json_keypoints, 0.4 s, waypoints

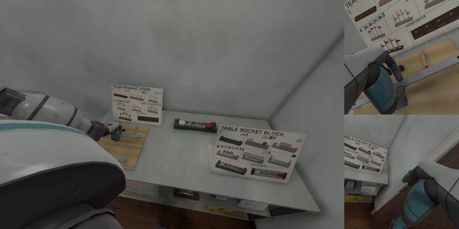R 151 -498 588, 0 0 -100, 100 0 0, 119, tips 21 -14 152, 30 130 154, 6 130 154. L 304 622 54, 1 1 -100, -76 -64 -2, 2, tips 24 -41 133, 28 -73 135, 8 -54 81. Base. Head 34 44. Camera 123 46 731, 59 40 -70, 56 -83 0
{"right": {"points": [151.1, -498.2, 708.4, 81.4, -498.4, 588.5, 220.4, -498.4, 588.3], "thumb": [21.3, -13.7, 151.9], "index": [29.9, 129.7, 153.6], "middle": [5.8, 130.3, 154.5]}, "left": {"points": [302.5, 619.8, 174.4, 295.6, 614.4, 54.2, 312.7, 628.8, 54.7], "thumb": [23.6, -40.8, 133.0], "index": [28.2, -73.1, 135.4], "middle": [8.5, -54.0, 80.7]}, "base": [0.0, 0.0, 0.000], "head": [0.598, 0.772]}

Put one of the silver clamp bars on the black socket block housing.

{"right": {"points": [151.0, -498.3, 708.3, 81.3, -498.5, 588.4, 220.3, -498.5, 588.2], "thumb": [21.2, -13.5, 151.9], "index": [30.0, 129.5, 153.6], "middle": [5.7, 130.2, 154.5]}, "left": {"points": [305.7, 617.4, 196.2, 299.7, 612.7, 76.1, 314.9, 625.6, 76.5], "thumb": [26.2, -55.1, 126.5], "index": [29.8, -59.4, 128.0], "middle": [8.4, -55.0, 79.5]}}
